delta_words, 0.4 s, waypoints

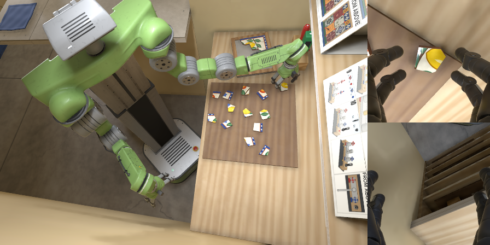R -310 1078 123, 0 100 0, 60 0 80, 126, tips 18 -74 147, 18 74 147, -18 74 147, -18 -74 147. L 336 1114 671, 1 100 0, 92 -1 39, 66, tips 18 41 147, 18 -41 147, -18 -40 147, -18 41 147. Base. Camera 2050, -17 91 39, 98 18 0

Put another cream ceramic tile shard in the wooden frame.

R right 0 tipaway 0 L right 8 near 12 cw 14 tipleft 1 open 1t500499499i500500500m500500500r500500500 B500500499
